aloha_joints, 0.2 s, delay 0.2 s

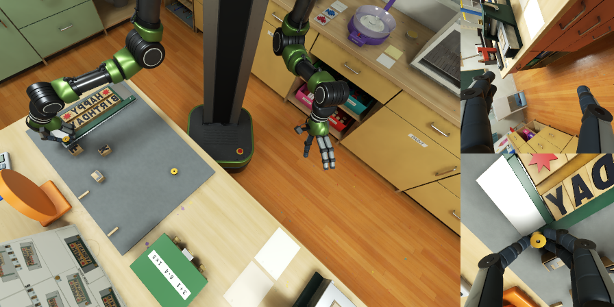R joints 54 12 80 -13 -55 -158, 373 -649 36, -1 2 -100, -32 95 3, 20, tips 0 -19 146, 12 19 147, -12 18 147. L joints 10 -12 124 0 -100 -1, 495 294 176, 77 14 -62, -61 -9 -78, 126, tips 0 75 145, 12 -74 147, -12 -74 147. Torso joints 691. Base. Camera 793 -92 869, -41 10 -91, 2 99 10
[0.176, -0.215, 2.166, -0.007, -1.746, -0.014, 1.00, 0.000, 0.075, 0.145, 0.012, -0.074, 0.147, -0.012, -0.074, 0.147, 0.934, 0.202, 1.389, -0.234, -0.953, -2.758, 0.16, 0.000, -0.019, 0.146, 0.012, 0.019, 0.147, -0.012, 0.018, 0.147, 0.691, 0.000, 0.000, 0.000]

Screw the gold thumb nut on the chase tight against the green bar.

[0.176, -0.214, 2.165, -0.007, -1.746, -0.013, 1.00, 0.000, 0.075, 0.145, 0.012, -0.074, 0.147, -0.012, -0.074, 0.147, 0.882, 0.244, 1.329, -0.521, -1.129, -2.214, 0.02, 0.000, -0.015, 0.145, 0.012, 0.014, 0.146, -0.012, 0.014, 0.146, 0.691, 0.000, 0.000, 0.000]
